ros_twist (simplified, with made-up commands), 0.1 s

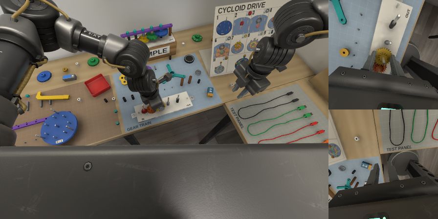R 419 -300 121, 0 0 -100, -92 -40 0, 24. L 411 16 42, 10 -24 -97, -93 -36 0, 40. Base. Camera 111 -1 629, 42 0 -91, -1 -100 0

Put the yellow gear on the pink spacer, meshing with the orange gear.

right_twist: {linear: {x: 0.000, y: 0.000, z: 0.000}, angular: {x: 0.00, y: 0.00, z: 0.00}}
right_gripper: {position: 0.024}
left_twist: {linear: {x: -0.004, y: -0.001, z: 0.072}, angular: {x: 0.00, y: 0.00, z: 0.00}}
left_gripper: {position: 0.040}
cmd_vel: {linear: {x: 0.000, y: 0.000}, angular: {z: 0.00}}
